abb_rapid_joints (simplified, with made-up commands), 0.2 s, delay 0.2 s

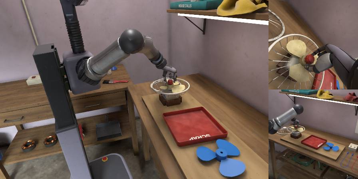R joints 141 44 35 120 73 56 -88, 501 -166 157, -1 1 -100, 95 -30 -1, 21, tips 12 16 104, 13 63 105, 6 37 54, -9 36 48. Torso joints 735. Camera -14 -981 588, 30 85 -44, 92 -38 -9
MoveAbsJ [140.7,44.0,34.9,119.6,73.1,56.2,-88.1], v10, fine, tool0;
g_MoveTo 21.3;
Set_thumb [12.3,16.2,104.0];
Set_index [12.9,63.2,105.3];
Set_middle [5.7,37.0,53.7];
Set_ring [-8.5,35.6,47.6];
Set_torso [735.3];

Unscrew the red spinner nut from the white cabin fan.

MoveAbsJ [132.4,24.4,39.9,102.7,96.3,83.4,-45.8], v400, fine, tool0;
g_MoveTo 27.0;
Set_thumb [12.4,12.1,104.0];
Set_index [12.9,67.3,105.2];
Set_middle [5.7,36.1,62.3];
Set_ring [-8.5,33.9,54.7];
